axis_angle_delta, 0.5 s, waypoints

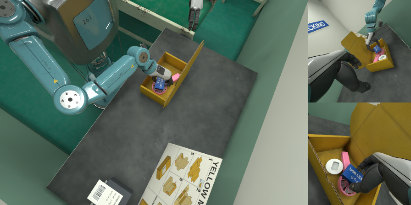R 505 -30 872, -1 0 -100, 95 32 -1, 40, tips 15 15 124, 22 70 125, 4 70 125. L 490 255 993, 12 -23 -97, -45 85 -26, 60, tips 15 -9 124, 21 -84 125, 4 -84 125. Base. Camera 635 -367 1581, -14 30 -94, 86 51 4

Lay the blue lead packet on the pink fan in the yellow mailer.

right position: 0.0 0.0 -2.3; rotation: 0.53 -0.76 0.37 0.1; gripper: 2.5; thumb: 0.1 1.1 -0.1; index: 0.0 -0.8 -0.2; middle: 0.0 -0.3 -0.1
left position: 0.0 0.0 0.0; gripper: 6.0; thumb: 0.0 0.0 0.0; index: 0.0 0.0 -0.1; middle: 0.0 0.1 -0.1
